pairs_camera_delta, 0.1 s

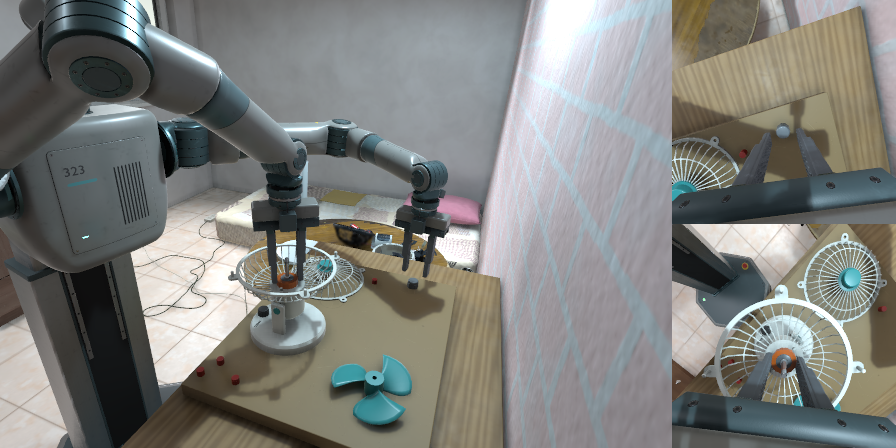R -104 109 817, -3 91 41, 97 -8 23, 43. L 214 120 1027, -3 91 41, 87 23 -44, 46. Base. Camera 611, 3 -91 -41

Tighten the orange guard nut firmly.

R: position x=-1 y=+0 z=-1 rotation rx=-0.1 ry=+1.3 rz=+0.7 grip=-10 | L: position x=+0 y=+0 z=+0 | base forward=+0 left=+0 turn_left=+0.0
